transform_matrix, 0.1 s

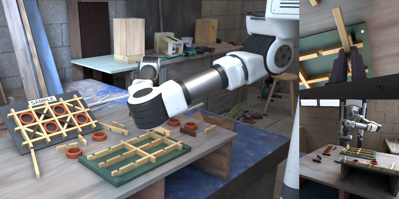R 639 -55 66, 1 0 -100, -29 -96 0, 8. Base. Camera 91 888 515, 48 -82 -31, -86 -51 1
matrix: 0.957 -0.290 0.006 0.639 -0.290 -0.957 -0.003 -0.055 0.006 0.001 -1.000 0.066; gripper: 0.008
base: 0.000 0.000 0.000

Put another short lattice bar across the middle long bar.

matrix: 0.960 -0.282 0.000 0.618 -0.282 -0.960 0.004 -0.005 -0.001 -0.004 -1.000 0.062; gripper: 0.000
